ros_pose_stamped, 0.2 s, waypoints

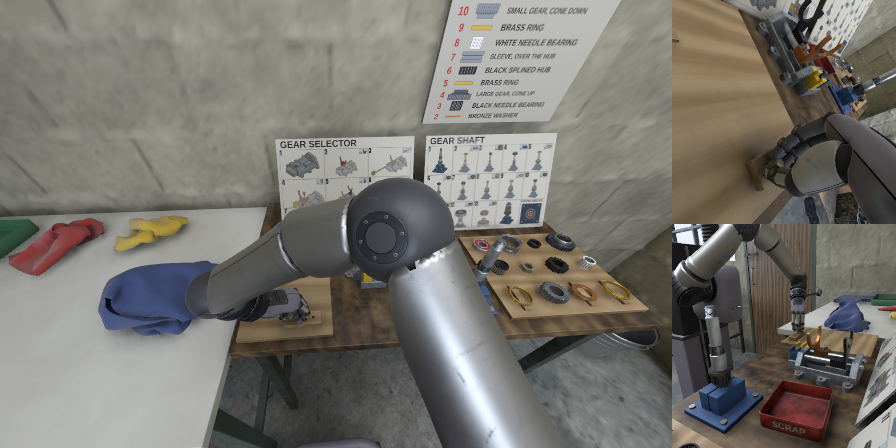R 378 79 40, -1 0 -100, 38 -93 0, 5, tips 13 32 104, 18 49 103, 3 50 103, -11 55 102. Base. Camera 134 -6 519, 75 -6 -66, -7 -100 0
pose: {position: {x: 0.3779, y: 0.0794, z: 0.0403}, orientation: {x: 0.981, y: 0.194, z: -0.003, w: 0.001}}
gripper: {position: 0.0052}
thumb: {thumb_x: 0.0129, thumb_y: 0.0316, thumb_z: 0.1039}
index: {index_x: 0.0177, index_y: 0.0489, index_z: 0.1031}
middle: {middle_x: 0.0030, middle_y: 0.0500, middle_z: 0.1029}
ring: {ring_x: -0.0107, ring_y: 0.0553, ring_z: 0.1017}
base: {forward: 0.0000, left: 0.0000, turn_left: 0.000}

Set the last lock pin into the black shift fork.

pose: {position: {x: 0.3781, y: 0.0775, z: 0.0399}, orientation: {x: 0.981, y: 0.193, z: -0.003, w: 0.001}}
gripper: {position: 0.0000}
thumb: {thumb_x: 0.0124, thumb_y: 0.0397, thumb_z: 0.1013}
index: {index_x: 0.0174, index_y: 0.0457, index_z: 0.1020}
middle: {middle_x: 0.0035, middle_y: 0.0469, middle_z: 0.1015}
ring: {ring_x: -0.0107, ring_y: 0.0552, ring_z: 0.1018}
base: {forward: -0.0001, left: 0.0000, turn_left: 0.000}
